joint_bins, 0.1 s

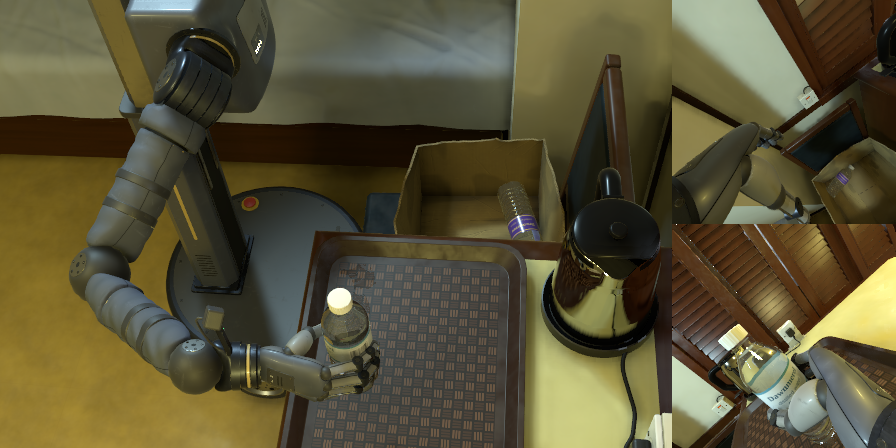R joints 134 125 -107 88 129 -53 21, 385 -629 1086, 67 72 -20, 74 -67 6, 47, tips 15 16 124, 20 77 125, 4 78 125, -13 79 121, -28 87 110. L joints 120 11 -84 82 -97 93 -110, 547 -29 1197, 0 0 -100, -100 0 0, 96, tips 15 12 123, 21 -106 124, 4 -106 125, -13 -107 122, -28 -104 102. Torso joints 636. Camera 560 -1222 2189, -17 57 -81, 98 13 -11

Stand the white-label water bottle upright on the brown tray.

129 127 126 125 129 126 125 84 128 128 128 128 128 128 128 128 128 128 128 128 128 128 128 128 128 128 128 128 128 128 255 128 128 128 128 128 128 128 128 128 128 128 128 128 128 128 128
